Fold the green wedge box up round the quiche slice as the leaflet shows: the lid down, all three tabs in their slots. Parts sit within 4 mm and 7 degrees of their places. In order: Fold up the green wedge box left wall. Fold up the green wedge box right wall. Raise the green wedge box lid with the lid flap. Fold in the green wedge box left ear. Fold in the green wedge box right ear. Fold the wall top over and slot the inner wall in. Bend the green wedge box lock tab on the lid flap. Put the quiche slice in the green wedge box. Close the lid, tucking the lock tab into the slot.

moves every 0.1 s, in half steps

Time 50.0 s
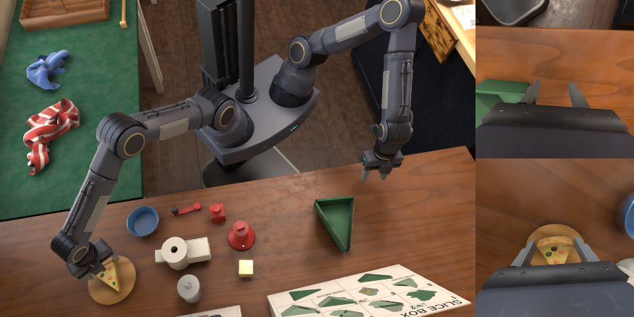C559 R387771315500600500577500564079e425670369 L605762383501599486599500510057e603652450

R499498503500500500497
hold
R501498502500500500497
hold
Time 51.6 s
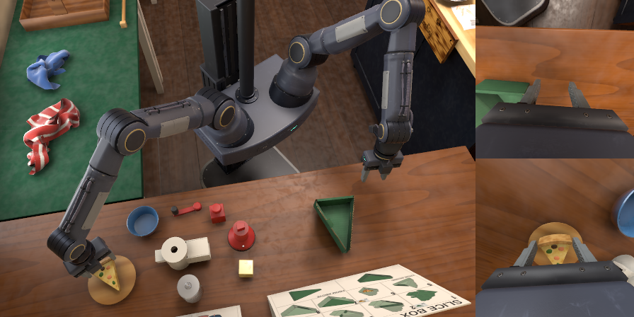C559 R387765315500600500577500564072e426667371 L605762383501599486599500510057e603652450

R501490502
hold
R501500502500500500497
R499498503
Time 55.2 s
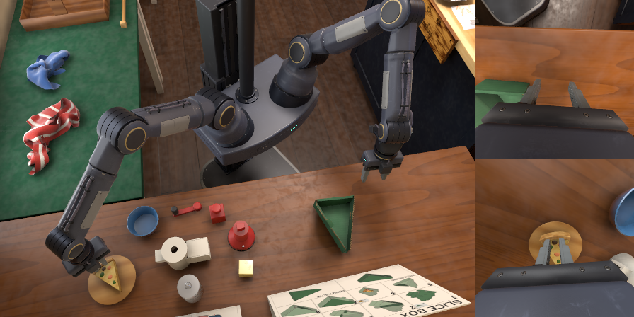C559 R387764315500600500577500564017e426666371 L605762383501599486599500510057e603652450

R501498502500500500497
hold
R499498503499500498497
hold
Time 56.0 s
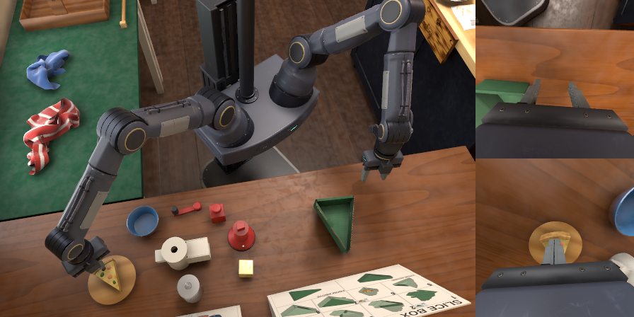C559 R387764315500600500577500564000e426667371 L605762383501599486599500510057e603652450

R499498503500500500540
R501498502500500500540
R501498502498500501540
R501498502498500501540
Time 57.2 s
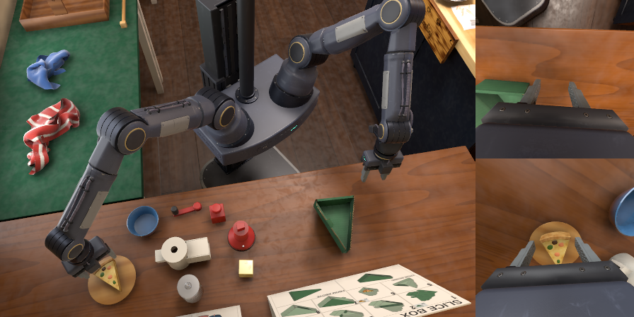C559 R387764315500600500577500564081e426667371 L605762383501599486599500510057e603652450

R499532503
R499532503
R499518503
R501506504
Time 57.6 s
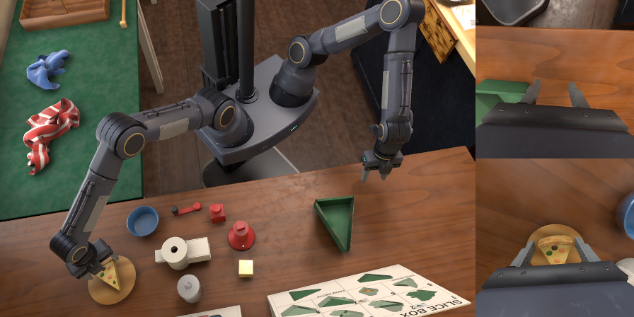C559 R387770315500600500577500564081e425670369 L605762383501599486599500510057e603652450

hold
R501498502
hold
R501498502500500500497
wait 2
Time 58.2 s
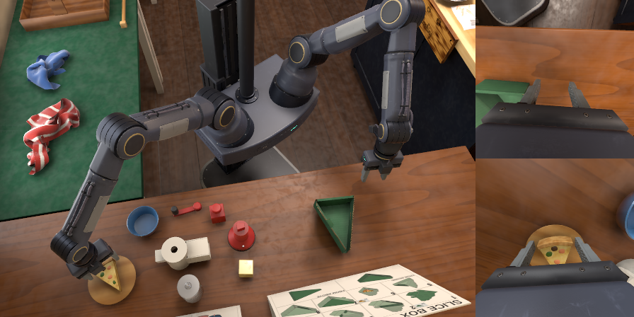C559 R387771315500600500577500564081e425670369 L605762383501599486599500510057e603652450

hold
R499498503500500500497
hold
R499498503500500500497
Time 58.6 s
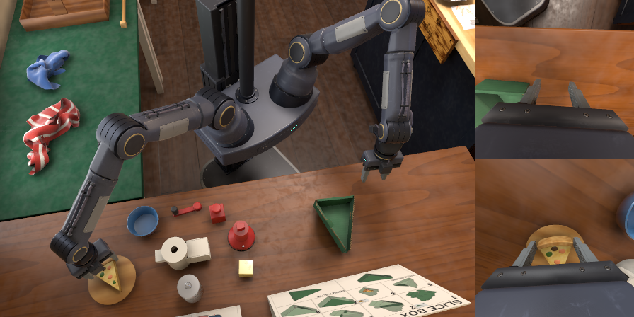C559 R387771315500600500577500564075e425670369 L605762383501599486599500510057e603652450

hold
R501498502500500500497
hold
R501498502498500501497
R501498502498500501497
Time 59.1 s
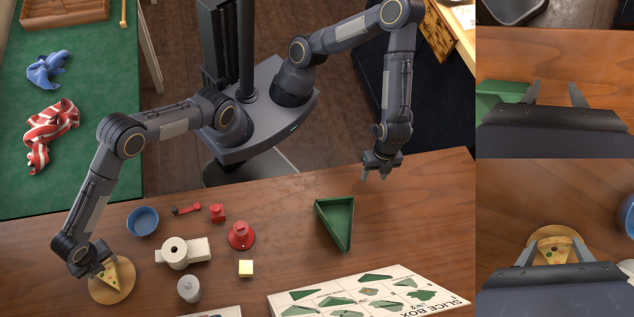C559 R387771315500600500577500564071e425670369 L605762383501599486599500510057e603652450

R501498502500500500497
R499498503499500498497
R499498503499500498497
hold
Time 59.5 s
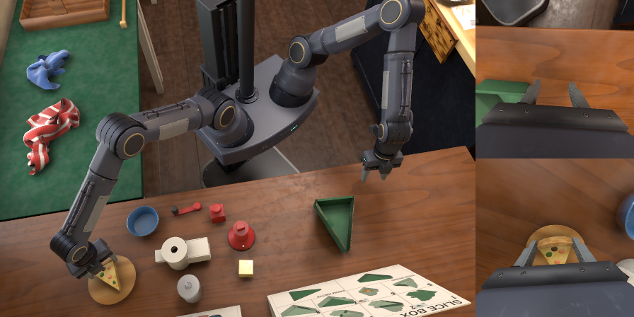C559 R387771315500600500577500564071e425670369 L605762383501599486599500510057e603652450

R501498502500500500497
R501496502
R501488502
R499474503
R502454503
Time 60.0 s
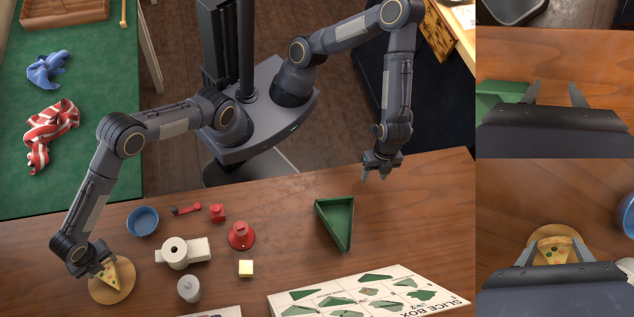C559 R387769315500600500577500564071e425669370 L605762383501599486599500510057e603652450

R508434505
R525418510500502500500
R543410515500504500500
R560412518500506500500
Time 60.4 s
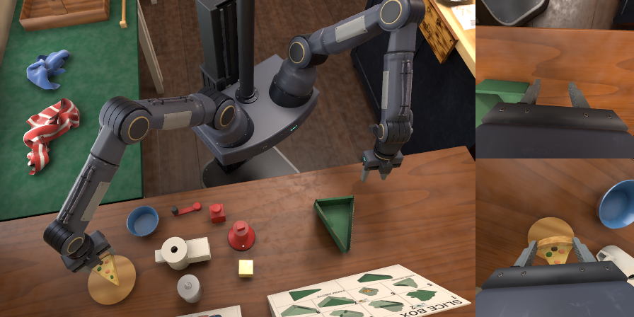C559 R392753316500600500578500563071e431658375 L605762383501599486599500510057e603652450

R574424521500506500500
R586440525500508500500
R595452529500510500500
R601464530500510500500
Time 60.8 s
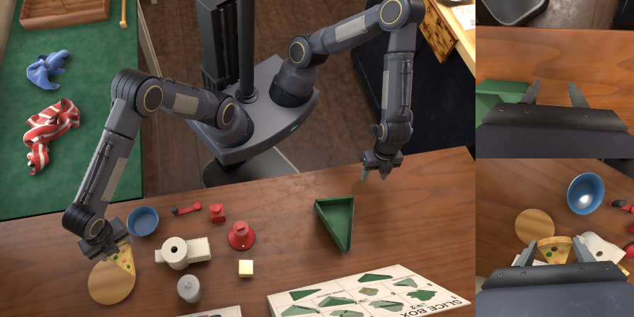C559 R410740321499600500581501558071e441646384 L605762383501599486599500510057e603652450

R602474529499508498500
R605480529501510497500
R602484529502510499500
R602488529500510500500
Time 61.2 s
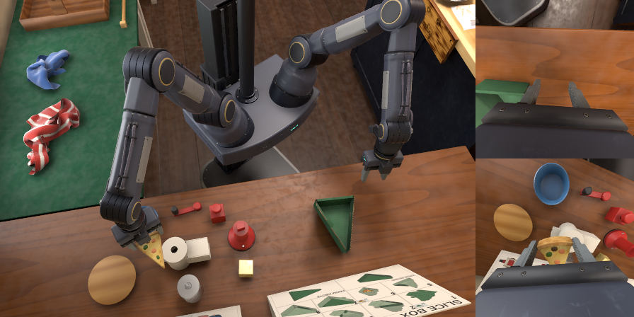C559 R432736326500600500585500552071e447638393 L605762383501599486599500510057e603652450

R603488530500510500500
R603486530501510497500
R603488530501508497500
R603488530500508500500
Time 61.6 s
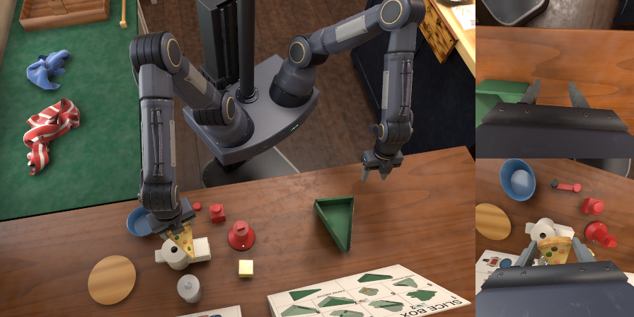C559 R454734332500600500589500546071e450635400 L605762383501599486599500510057e603652450

R605488529500510500500
R602488529500510500500
R603488530501510497500
R603488530501510497500
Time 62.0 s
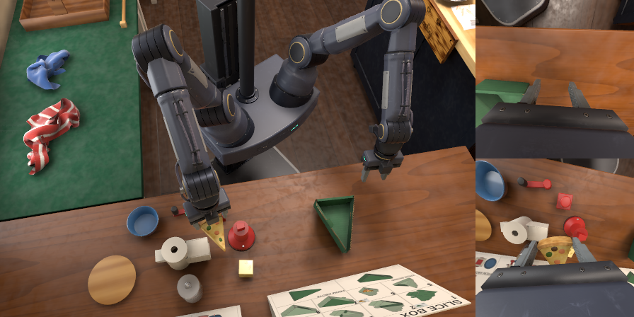C559 R476731338500600500592500540071e451634402 L605762383501599486599500510057e603652450

R606488531500510500500
R603488530500510500500
R605488529499510498500
R605488529501510497500
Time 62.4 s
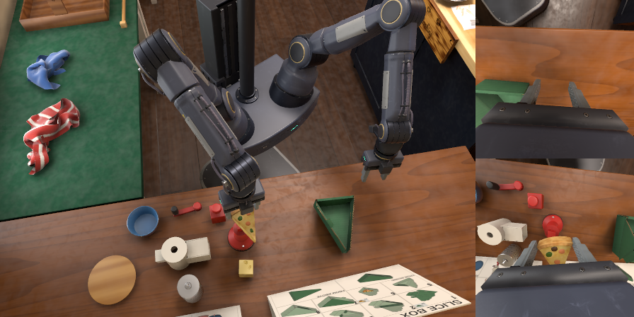C559 R498729343499600500595501533071e453635397 L605762383501599486599500510057e603652450

R605488529502510499500e519514449
R602488529500510500500
R605488529499510498500
R603488530499510498500
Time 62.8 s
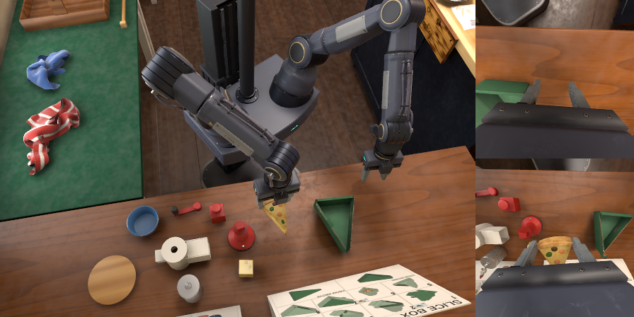C559 R521727349500600500597500526071e459638386 L605762383501599486599500510057e603652450

R603488530499510498500
R602488529500510500500
R603490530502510499500
R605494529499510498500
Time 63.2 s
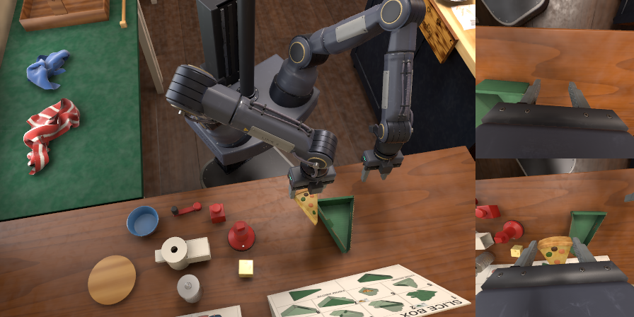C559 R543725355499600500598500518071e472642377 L605762383501599486599500510057e603652450

R601500530499508498500
R598514529499508498500e583532470
R591532526500508500500
R574558521502508499500
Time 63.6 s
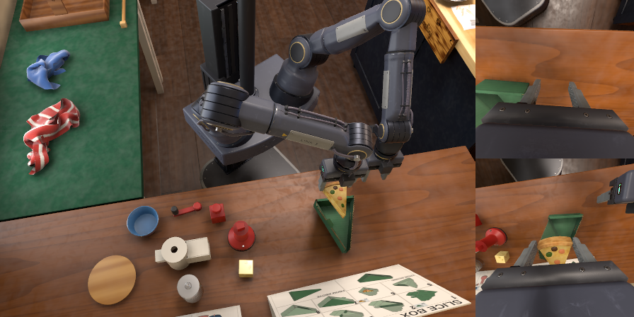C559 R565728360499600500599501512071e490648371 L605762383501599486599500510057e603652450

R553580516499506498500
R526598507
R507600503
R498590501
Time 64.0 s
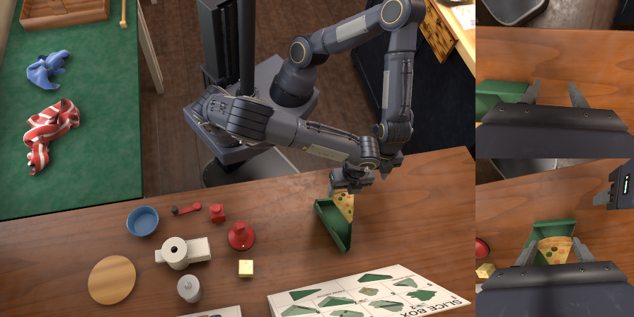C559 R572748362499600500600501509071e502655367 L605762383501599486599500510057e603652450

R497570502
R497546502
R496528501e506518487
R497514499e502514489
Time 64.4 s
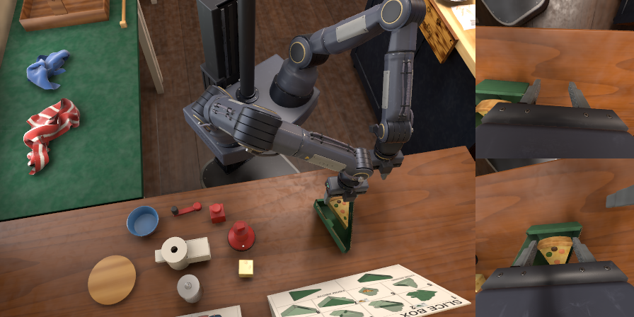C559 R572759362500600500600500509071e505660365 L605762383501599486599500510057e603652450

R498508501e503508493
Re503502498
hold
hold
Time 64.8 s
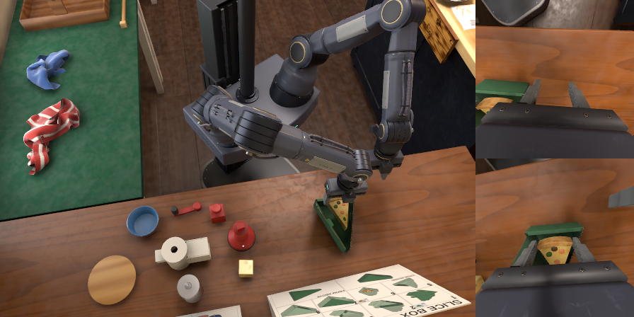C559 R572761362500600500600500509071e505661364 L605762383501599486599500510057e603652450

hold
hold
hold
R497498499
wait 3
R498518501500504500500
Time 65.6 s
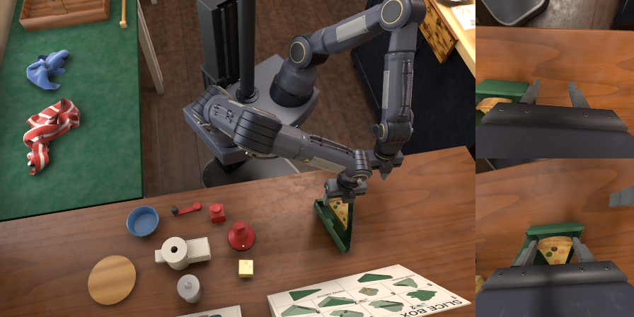C559 R572761362500600500600500509071e505661364 L605762383501599486599500510057e603652450

R497536499500506500500
R498542501
R498538501
R498530501
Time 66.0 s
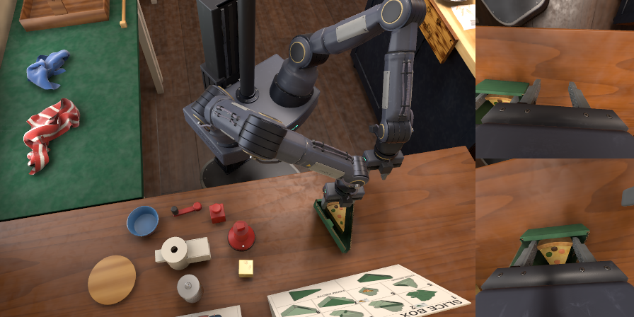C559 R572769362500600500600500507071e508664363 L605762383501599486599500510057e603652450

R498520501
R498514501
R498508501500500500505
R500504500
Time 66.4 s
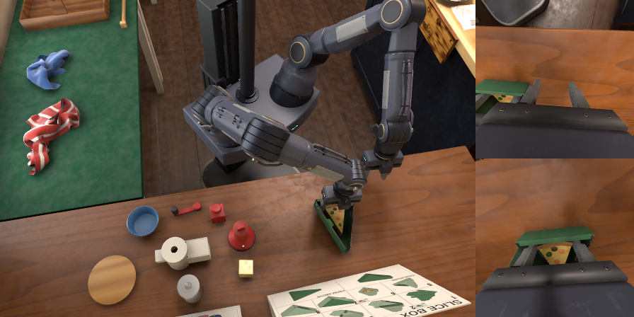C559 R572773362500600500600500507071e510666362 L605762383501599486599500510057e603652450

hold
hold
R498498501
R498492504
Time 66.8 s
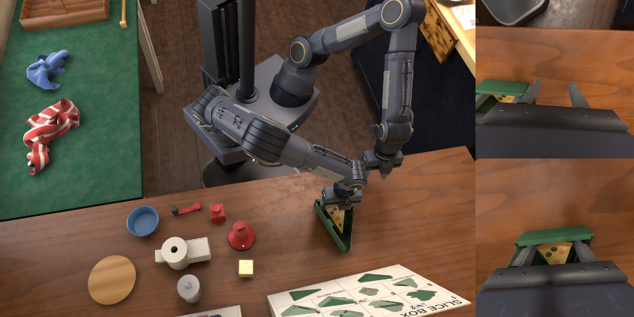C559 R572773362500600500600500507076e510666362 L605762383501599486599500510057e603652450

R498482504
R498468501
R498460501
R498472501
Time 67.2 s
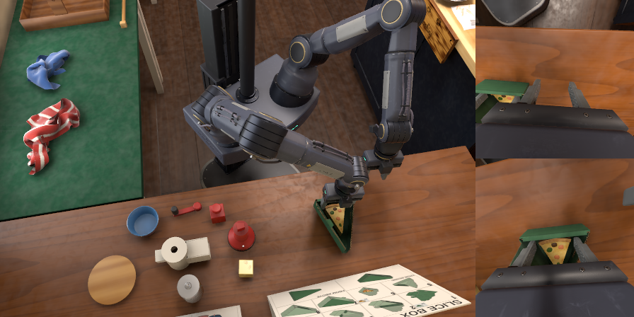C559 R572767362500600500600500507076e508663363 L605762383501599486599500510057e603652450

hold
hold
hold
R499470498500498500460
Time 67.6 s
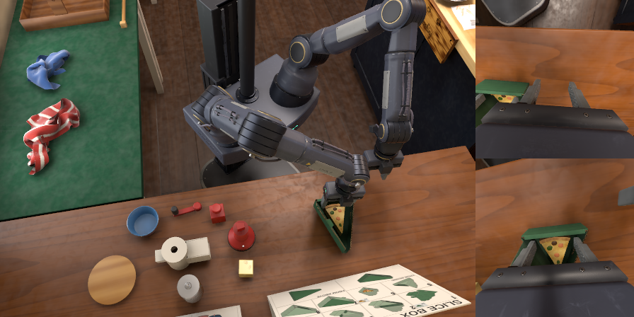C559 R572766362499600500600501507076e508663363 L605762383501599486599500510057e603652450

R499444496499494498460
R499438491499482498460
R496450486500472500460e476496492
R497456481500464500460
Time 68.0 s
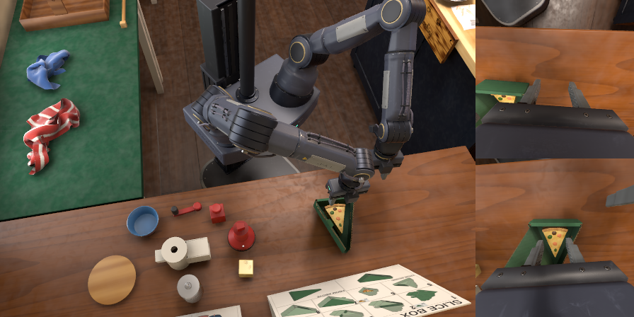C559 R572754359500600500598500522038e503659364 L605762383501599486599500510057e603652450

R496462479500462500460
R495468482500462500464
R495470482501464502500
R496470483500464500500
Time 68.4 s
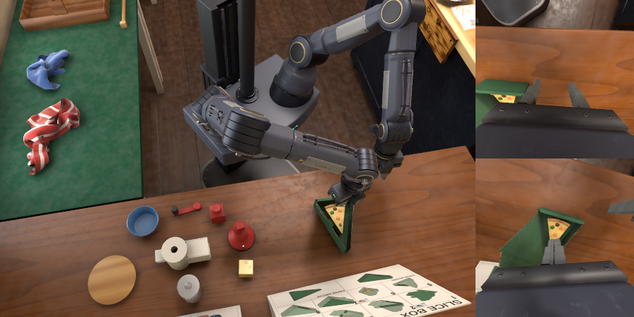C559 R571747355500600500588500548000e499659363 L605762383501599486599500510057e603652450

R495470482500464500500
R495470482500462500500
R495470482500462500500
R496472483500464500500
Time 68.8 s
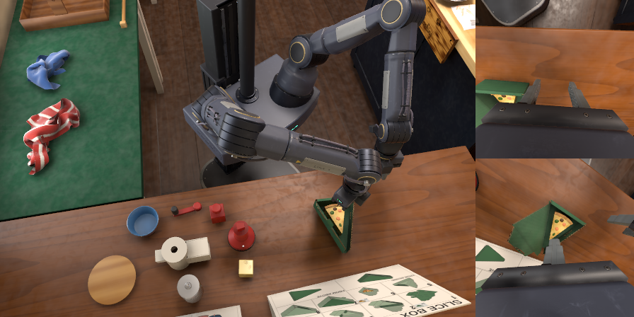C559 R570741351500600500571500570000e496659362 L605762383501599486599500510057e603652450

R495470482500464500500 L492498498497500499500
R495470482500464500500 L464498485489500498500
R492470481497464499500 L433498470479500497500
R490470480499464498500e486506490 L414498463475500498500
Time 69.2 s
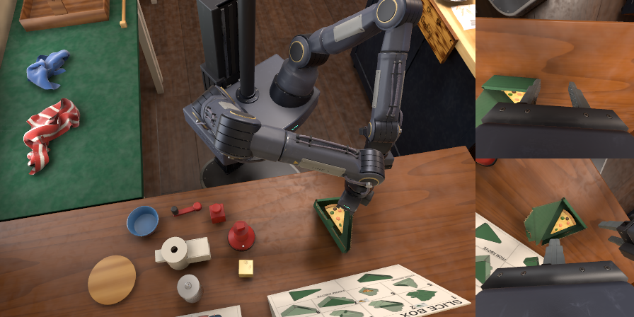C559 R569735347500600500550500587000e494659361 L596762379503597476599500510057e599650448

R486470478498464497500 L411498462475502498500
R477472472498464494500 L412496460475502498500
R463476469496466491500 L419498464475500498500
R440484463494476483500 L446512476483500499500
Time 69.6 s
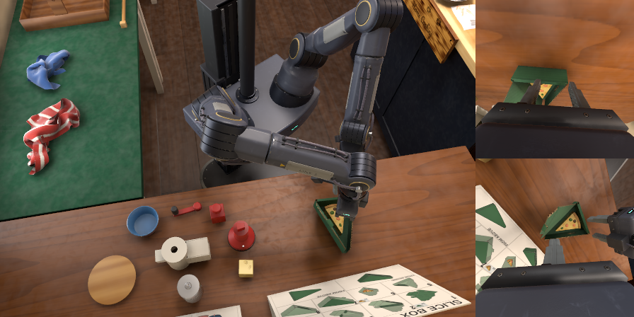C559 R563730340506600498526500597000e487658360 L578762371504591459600500509057e583645441

R423490462494488476500 L479524490
R429498468495496477500 L499526496
R444500477495498482500 L503520498
R468500487 L503510501
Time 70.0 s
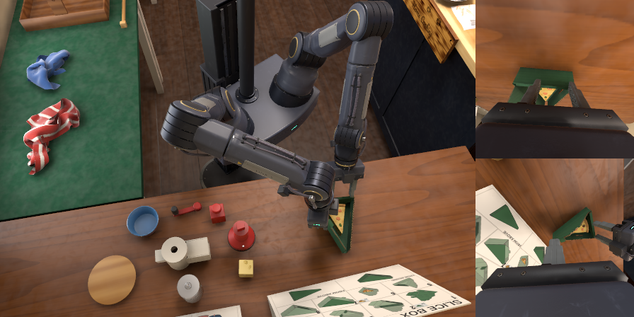C559 R549729334522597495523500597000e467653364 L577766369504590457600500510056e578646436

hold
hold
R501498502
R499502503
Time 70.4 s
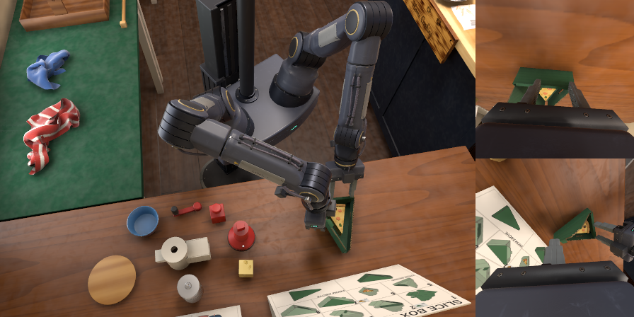C559 R549729333522597495523500597000e465653364 L577766369504590457600500510056e577646436

R501524502e500512488 L501512502
R504548502e506520480
R512560507501500504500e522524476 L501514502
R522554512502500511500e539526475
